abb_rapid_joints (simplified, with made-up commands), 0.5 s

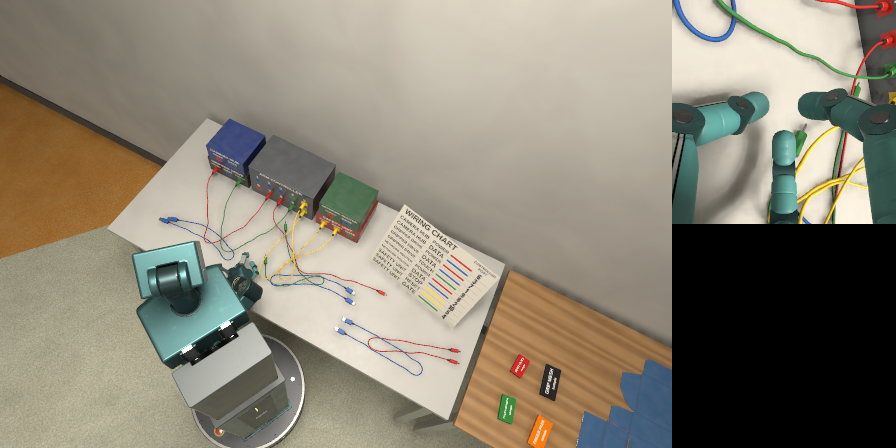R joints 71 -19 123 45 -94 20, 309 -239 852, 63 -54 -56, -35 -84 42, 25, tips 0 -21 152, 18 10 152, -18 10 152. Torso joints 680. Base. Camera -364 -35 2449, 34 -33 -88, -58 -81 8
MoveAbsJ [71.1,-19.0,123.4,45.1,-94.1,19.6], v10, fine, tool0;
g_MoveTo 25.2;
Set_thumb [0.0,-21.2,152.3];
Set_index [17.8,10.3,152.1];
Set_middle [-18.1,10.5,152.1];
Set_torso [679.9];
Set_base [0.0,0.0,0.0];

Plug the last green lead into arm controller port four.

MoveAbsJ [76.6,-14.6,116.1,46.6,-97.2,13.0], v80, fine, tool0;
g_MoveTo 24.9;
Set_thumb [0.0,-21.3,152.3];
Set_index [18.0,10.1,152.1];
Set_middle [-17.7,10.0,152.5];
